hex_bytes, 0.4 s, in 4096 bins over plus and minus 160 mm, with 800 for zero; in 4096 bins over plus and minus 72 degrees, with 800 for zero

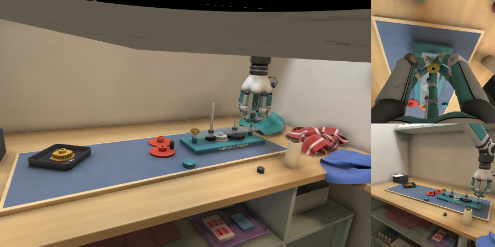R 246 194 800, 0 100 0, -33 0 -95, 20, tips 0 -17 147, 17 -6 147, 11 15 146, -11 15 146, -17 -5 146. Camera 289, 1 27 96, 100 -5 0

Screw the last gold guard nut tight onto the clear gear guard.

7F97FF845800800800F79800800800800800800800800800800800800800800800
